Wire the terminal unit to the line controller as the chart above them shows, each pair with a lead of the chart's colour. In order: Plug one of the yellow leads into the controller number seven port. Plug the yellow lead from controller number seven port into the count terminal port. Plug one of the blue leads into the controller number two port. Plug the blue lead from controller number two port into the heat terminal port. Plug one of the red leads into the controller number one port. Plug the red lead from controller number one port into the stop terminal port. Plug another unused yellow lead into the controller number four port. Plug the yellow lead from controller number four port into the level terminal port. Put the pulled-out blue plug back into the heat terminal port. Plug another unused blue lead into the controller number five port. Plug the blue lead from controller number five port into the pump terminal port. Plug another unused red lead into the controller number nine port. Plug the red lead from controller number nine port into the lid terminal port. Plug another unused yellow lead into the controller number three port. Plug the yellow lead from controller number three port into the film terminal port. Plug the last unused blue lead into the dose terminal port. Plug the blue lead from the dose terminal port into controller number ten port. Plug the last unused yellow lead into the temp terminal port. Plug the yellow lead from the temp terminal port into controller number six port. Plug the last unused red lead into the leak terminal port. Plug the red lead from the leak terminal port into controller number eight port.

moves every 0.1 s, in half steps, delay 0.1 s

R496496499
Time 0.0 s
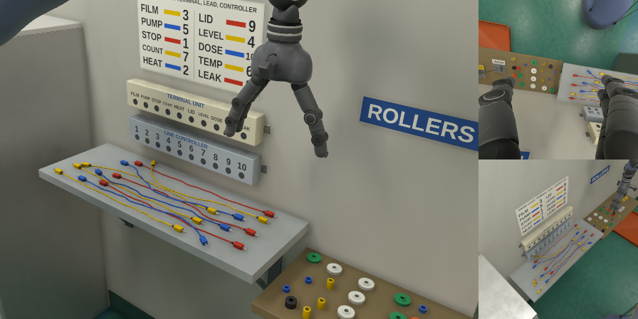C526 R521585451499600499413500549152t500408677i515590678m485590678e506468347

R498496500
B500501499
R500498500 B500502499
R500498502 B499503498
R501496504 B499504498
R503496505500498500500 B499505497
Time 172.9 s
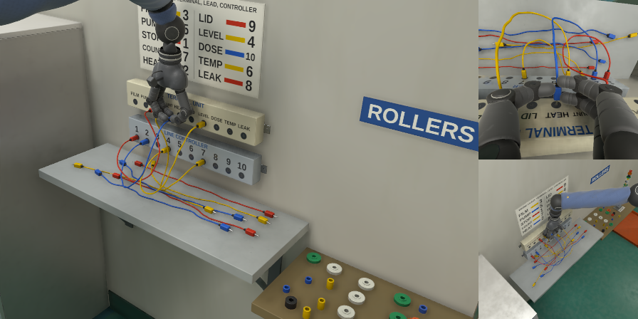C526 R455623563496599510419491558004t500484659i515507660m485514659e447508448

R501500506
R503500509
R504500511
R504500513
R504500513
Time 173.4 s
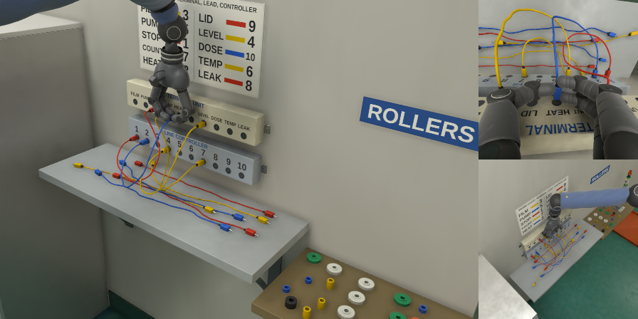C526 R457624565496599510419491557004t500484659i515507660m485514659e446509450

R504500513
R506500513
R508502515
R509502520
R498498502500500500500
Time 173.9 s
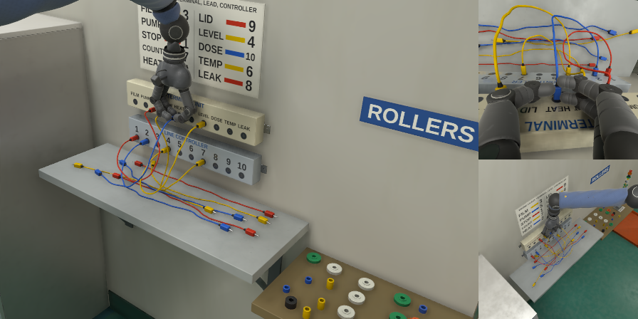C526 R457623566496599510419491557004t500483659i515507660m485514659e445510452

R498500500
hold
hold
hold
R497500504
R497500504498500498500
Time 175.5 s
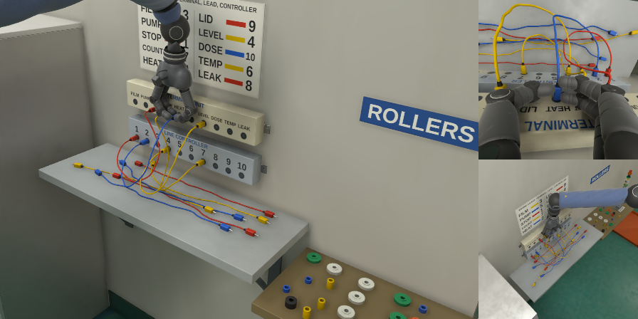C526 R458624566496599511418490556011t500481658i515513659m485515658e446509451

Rt500494501i500509501m500509502
R494494501t500498500m500509502
R492488499m500508502
R484474487t500501500m500507502
R473460478500496498500
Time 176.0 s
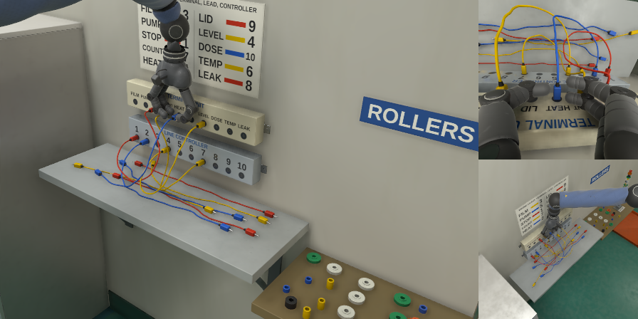C526 R456622565496599510418491557025t500476658i515522660m485525660e446508449

R446456482502484498500m500499500
R417462497505472497500m500496499e493470493
R399476515505466495500e486478510
R393486524505466497500e482484522
R392492528506466499500e482490524
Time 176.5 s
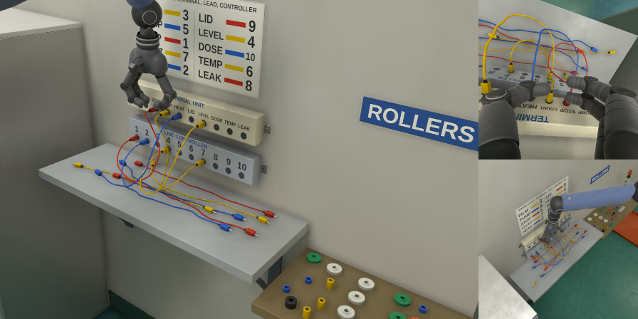C526 R435614566497599514407492535023t500476658i515522660m485523660e444500448

R395490526507466497500
R395488526509466497500
R395486526508466499500
R393490526508466501500e481498531
R397496527508466501500e479496533
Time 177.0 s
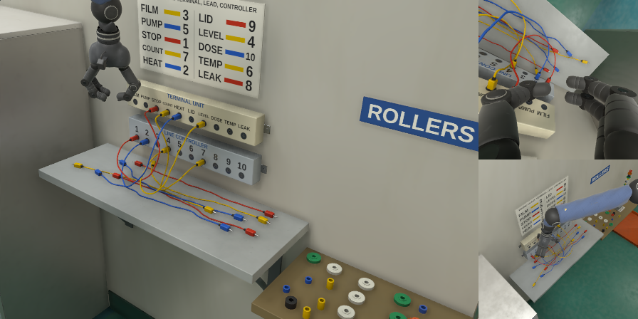C526 R407612573493598519400493503023t500476658i515522660m485523660e439497454

R408510522508464499500
R424528519508464499500
R446554512508464501500
R466574509510464504500
R485592504510466504500e517562511
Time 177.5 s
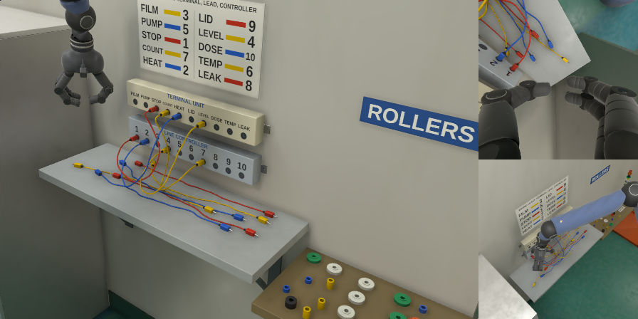C526 R389623578486597522405493469023t500476658i515522660m485523660e437502461

R496600501508466503500e517564511
R498604500508466503500e517570511
R498604500510466504500e514574512
R498606498508466503500e510574514
R503604496508468503500e508572513
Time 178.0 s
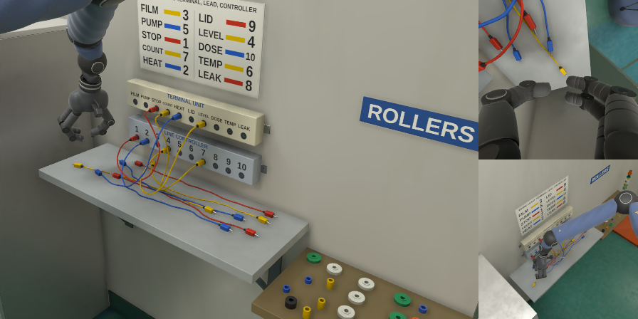C526 R389654578474594522422493437023t500476658i515522660m485523660e440519465

R514592488508468503500e512566504
R530574478508470503500e515550492
R541544470506480503500e519528479
R541516470504490501500
R525502480
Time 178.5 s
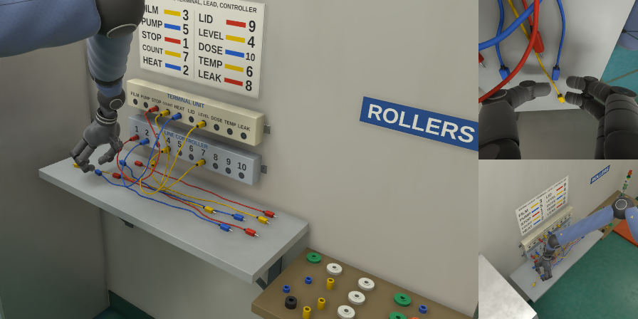C526 R398668572468593521436495423023t500476658i515522660m485522660e444529462

R507498493500500500500
hold
hold
hold
hold
R496504499500502500500t500503500i500497500m500497500
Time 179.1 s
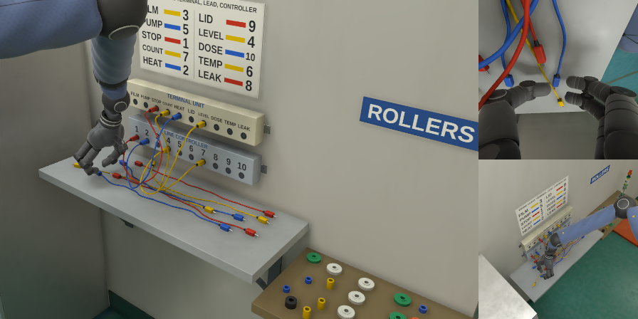C526 R398668571468592521436495423023t500477658i515522660m485522660e445529461

R496512501500504498500t500502499i500498499m500498499
R496518501500506498500t500502500i500497500m500497500
R496520501502506498500t500502499i500497499m500497499
R496516499502506498500t500507497i500494498m500494498
R496510499t500501500i500499500m500499500
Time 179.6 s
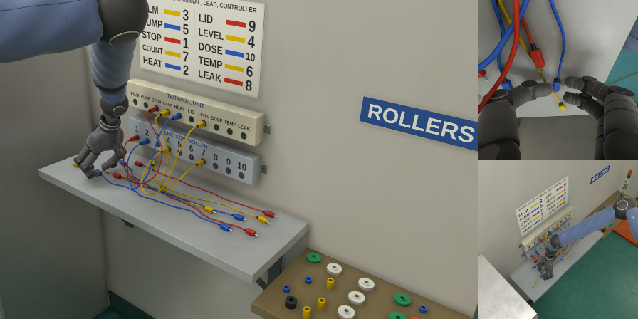C526 R398673572470593523433496426016t500480658i515518659m485519659e445533461

R498504500500502500500i500502501m500501501
Rt500497502
hold
hold
Rt500502500i500500501m500499500
Rt500506500i500497501m500496500
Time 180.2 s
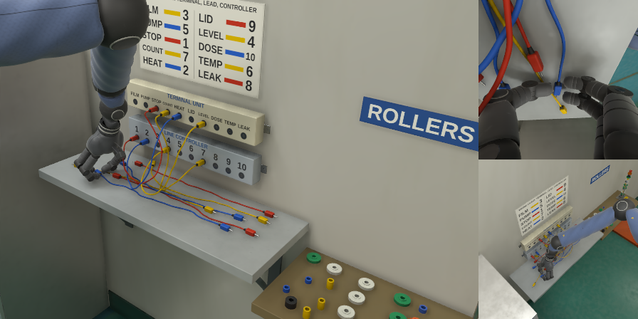C526 R398674572470593523432496427015t500480658i515518659m485518660e445533461

Ri500496501
R498498500t500504500i500496501m500496500
Rt500503500i500496501m500496500
Rt500498500i500496501m500501500
Ri500495501m500501500
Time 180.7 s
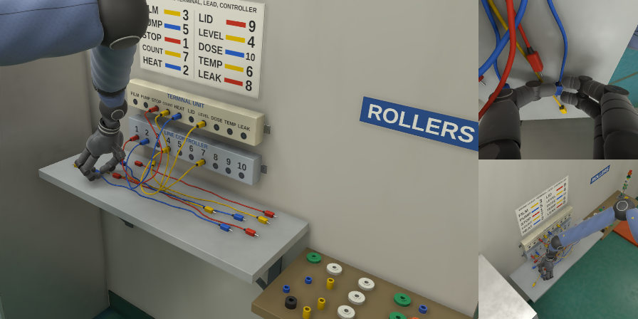C526 R398674571470593523432496427006t500485659i515513660m485515660e445533461

Ri500495500
Ri500499500
Rt500505498i500498499m500497499
Rt500510495i500495497m500493497
Rt500513493i500491495m500489495
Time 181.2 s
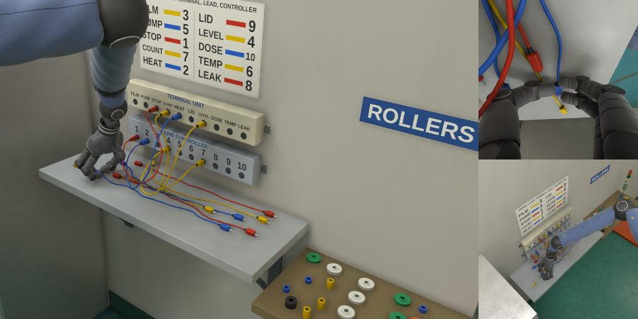C526 R398674572470593523432496427005t500485658i515510660m485514660e445533461

Rt500513493i500490495
hold
Rm500489494
Rt500513492i500489494
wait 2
R498490500
R498478500
R496462499t500512493i500490495m500490495
